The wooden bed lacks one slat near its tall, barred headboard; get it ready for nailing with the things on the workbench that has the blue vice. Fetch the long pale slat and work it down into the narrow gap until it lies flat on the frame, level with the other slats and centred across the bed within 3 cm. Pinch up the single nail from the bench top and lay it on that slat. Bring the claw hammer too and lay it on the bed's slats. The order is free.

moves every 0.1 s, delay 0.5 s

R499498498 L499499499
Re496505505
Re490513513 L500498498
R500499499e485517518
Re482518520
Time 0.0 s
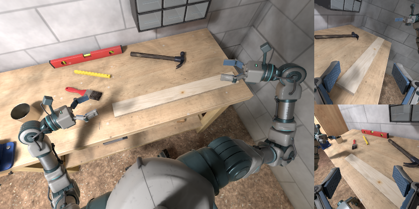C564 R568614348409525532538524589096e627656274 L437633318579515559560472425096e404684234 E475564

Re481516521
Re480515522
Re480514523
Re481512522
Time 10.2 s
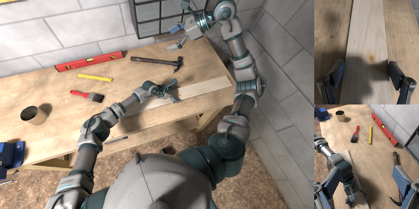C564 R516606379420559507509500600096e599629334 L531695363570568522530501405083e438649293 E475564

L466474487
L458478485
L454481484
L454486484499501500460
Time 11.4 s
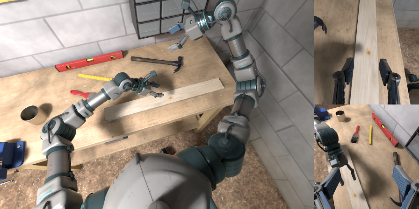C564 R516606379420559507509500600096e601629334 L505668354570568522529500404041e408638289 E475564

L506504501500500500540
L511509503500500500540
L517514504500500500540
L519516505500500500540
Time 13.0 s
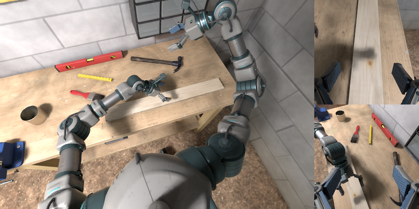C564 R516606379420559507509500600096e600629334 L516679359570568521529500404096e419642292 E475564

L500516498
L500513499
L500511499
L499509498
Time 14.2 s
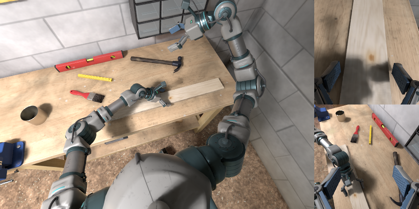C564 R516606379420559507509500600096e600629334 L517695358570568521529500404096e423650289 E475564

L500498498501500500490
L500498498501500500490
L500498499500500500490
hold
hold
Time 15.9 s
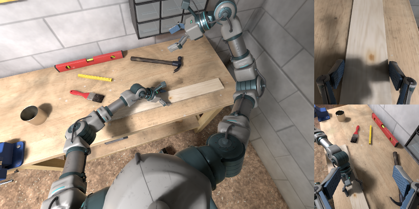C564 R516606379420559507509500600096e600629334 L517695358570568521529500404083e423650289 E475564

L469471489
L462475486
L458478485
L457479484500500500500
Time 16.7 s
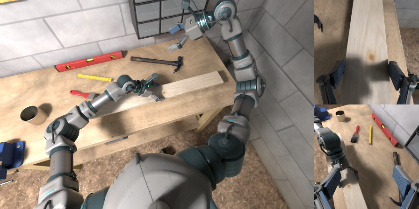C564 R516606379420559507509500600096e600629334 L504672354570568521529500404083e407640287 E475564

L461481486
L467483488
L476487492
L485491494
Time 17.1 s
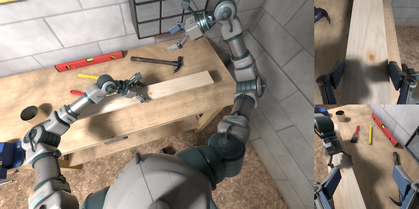C564 R516606379420559507509500600096e600629334 L487664348570568521529500404083e393636279 E475564

hold
L498497498
hold
hold
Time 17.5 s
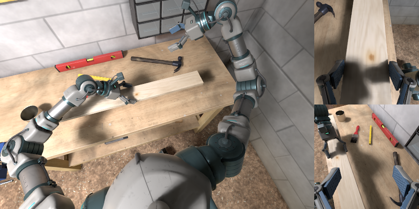C564 R517606379420559507509500600096e601629334 L469656342570568521529500404083e382633268 E475564

E501500
E511498
E529495
E554491
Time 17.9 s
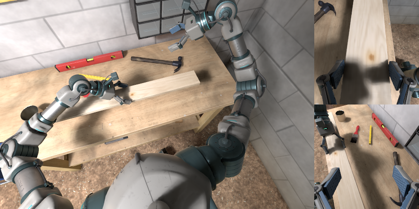C564 R517606380420559507509500600096e601629334 L467655341570568521529500404083e381633267 E475564

E580487
E605483
E628479
E647475
E662473
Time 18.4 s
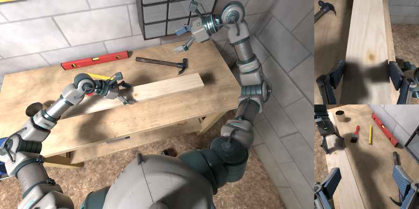C563 R526606378420559513516500599096e607629327 L474655343571568516523500403083e383633275 E479563

E672471
E677471
E677470
E672471
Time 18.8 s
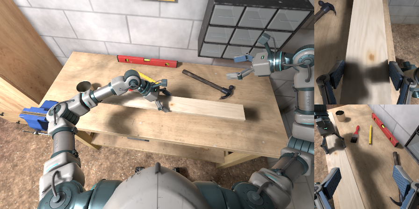C559 R587608352434559546558500582096e637630270 L525656344571568483478500403083e413634322 E505559

E663473
E649475
E630479
E607482
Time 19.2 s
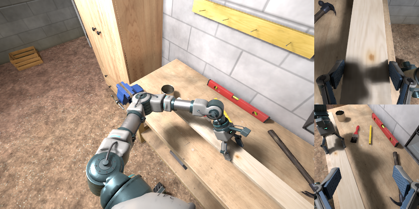C552 R645610263483559579598500521096e627632169 L593659298542568440418500443083e496636358 E548552

E582486
E554491
hold
hold
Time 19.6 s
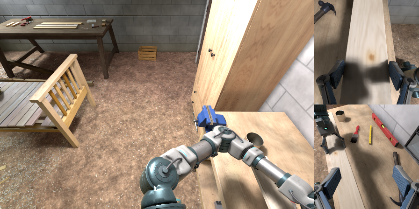C545 R632612163537559572589500454096e558635102 L615661223493568427400500509083e579639331 E588545

hold
hold
hold
hold
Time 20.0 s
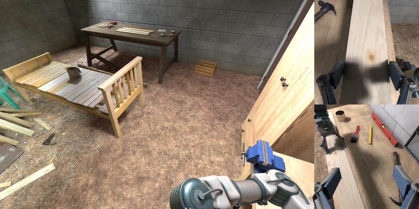C541 R601613122559559555568500426096e511636090 L606662185469568434409500542083e609640298 E608542

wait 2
B499503502
B498507504
B496511506
B495514508
B493518511
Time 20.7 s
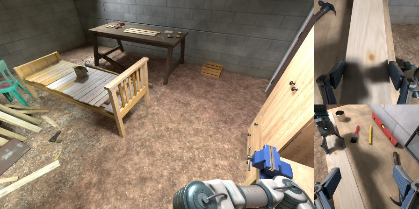C541 R598613120561559553566500425096e508636090 L605662182467568435410500544083e610640296 E609541

B492522513
B491526515
B490529517
B488532519
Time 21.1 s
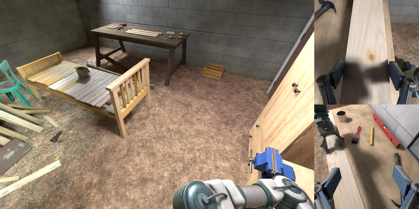C541 R599614121561559553566500425096e508636092 L605662184467568435410500545083e611640298 E609541

B487535521
B486538523
B484542525
B483545526
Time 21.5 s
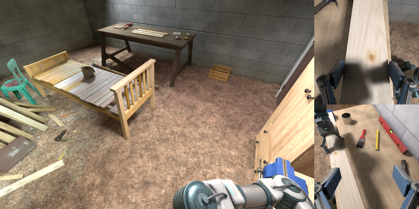C541 R599614121561559553566500425096e508636090 L606662184467568435410500544083e611640296 E609541

B482548528
B481550530
B480553532
B479555533
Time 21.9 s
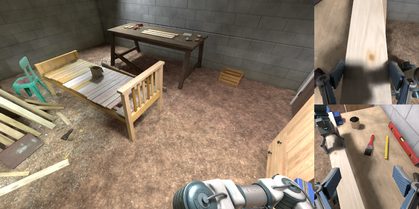C541 R599614121561559553566500425096e507636089 L605662184467568435410500544083e611640294 E609541

B478558534
B477560536
B476562537
B475563538
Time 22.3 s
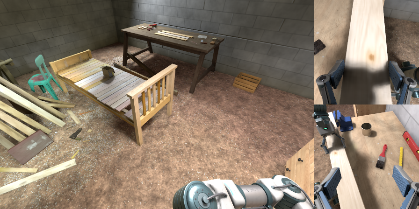C541 R599614121560559553566500425096e507636088 L605662184467568435410500544083e611640293 E609541

B475565539
B474566540
B474568540
B473569541
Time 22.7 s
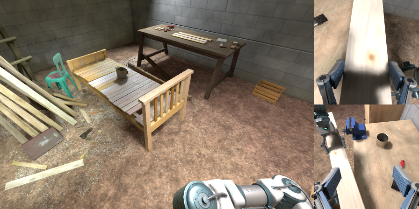C541 R599614121560559553566500425096e506636088 L605662183467568435410500544083e611640292 E609541

B473570542
B472570542
B472571542
B472571543
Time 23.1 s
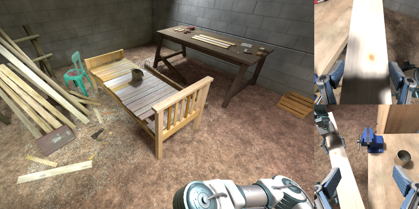C541 R599614121560559553566500425096e506636087 L605662183467568435410500544083e611640291 E609541

B472571543
B472571543
B472571542
B472571542
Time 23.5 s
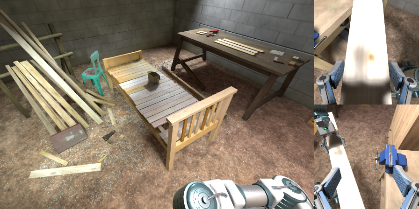C541 R598614121560559553566500425096e505636086 L605662183467568434410500544083e611640291 E609541

B473570542
B473569542
B473568541
B474567540
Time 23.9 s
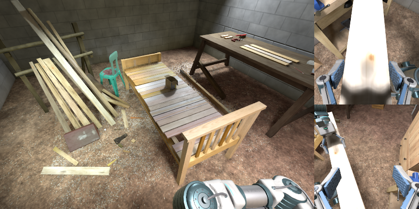C541 R598614120560559553566500425096e505636086 L605662183467568435410500544083e611640290 E609541

B475565539
B475564538
B476562537
B477560536
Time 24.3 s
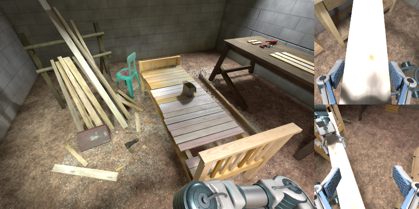C541 R598613120560559553566500425096e505636086 L605662182467568434410500544083e611640290 E609541

B478558534
B479556533
B480553532
B480551531
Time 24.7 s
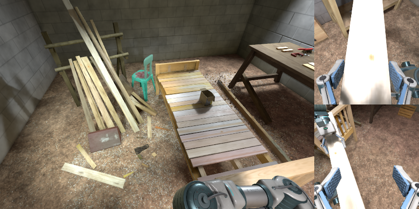C541 R598613120560559553566500425096e505636086 L605662182467568434410500544083e611640290 E609541

B481548529
B483545527
B485542525
B486540523
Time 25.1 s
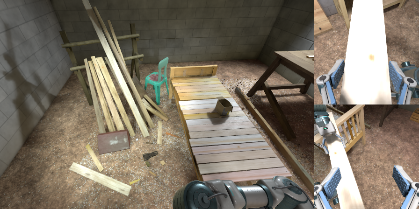C541 R598613120560559553566500425096e505636086 L605662182467568434410500544083e611640290 E609541

B486536521
B488533519
B489529518
B491526516
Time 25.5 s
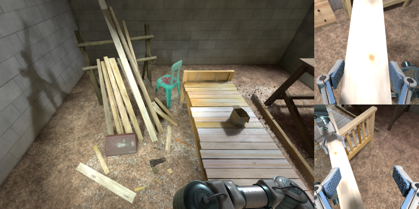C541 R598613119561559553566500425096e506636086 L605662182467568434410500544083e611640291 E609541

B492522513
B493519511
B494515509
B496511507
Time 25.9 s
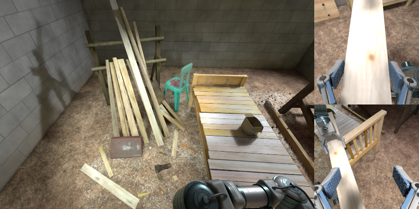C541 R598613120561559553566500425096e506636087 L605662182467568434410500544083e611640292 E609541

B498507504
B499504502
hold
hold
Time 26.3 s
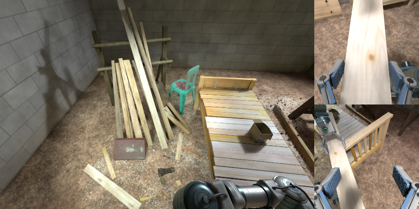C541 R598613120560559553566500425096e507636088 L605662182467568434410500544083e610640293 E609541

hold
hold
hold
hold
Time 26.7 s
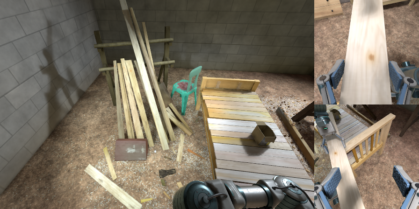C541 R598613119561559553566500425096e507636089 L605662182467568434410500544083e610640294 E609541

hold
E493501
E473505
E444511
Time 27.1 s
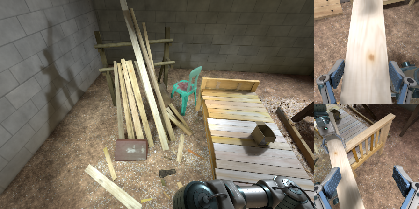C541 R598613120561559553566500425096e508636090 L605662182467568435410500544083e610640296 E609541

E411517
E383523
E360527
E346529
E341530
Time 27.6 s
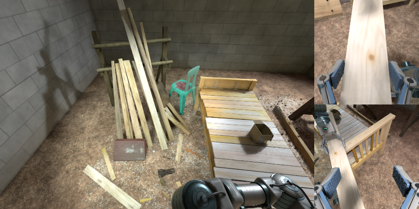C542 R602613123559559555568500427096e512636091 L607662186469568434409500542083e608640299 E607542

E346529
E361527
E384523
E414517
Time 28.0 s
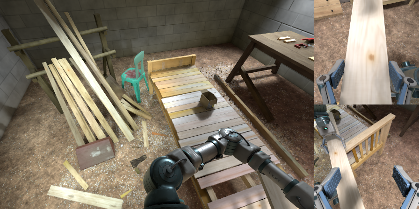C547 R638612177530559575593500463096e571634109 L615660235501568427400500499083e568638339 E582547

E447510
hold
hold
hold
